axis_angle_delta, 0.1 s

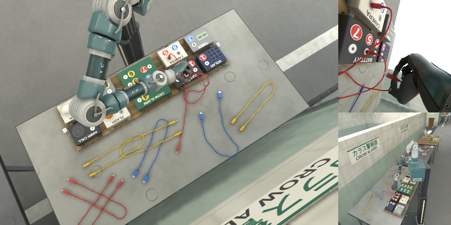R 348 -73 142, 76 29 -58, -36 93 -1, 1, tips 17 35 106, 20 55 108, 7 45 63, -10 43 56, -22 42 51. Base. Camera 477 -507 1187, -12 20 -97, 86 52 0

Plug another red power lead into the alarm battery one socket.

position: 0.0 0.0 0.0; gripper: 0.0; thumb: 0.0 0.7 -0.4; index: 0.1 -0.8 -0.5; middle: 0.0 0.0 0.0; ring: 0.0 0.0 0.1; little: 0.0 0.0 0.0
base: 0.3 3.9 -6.0
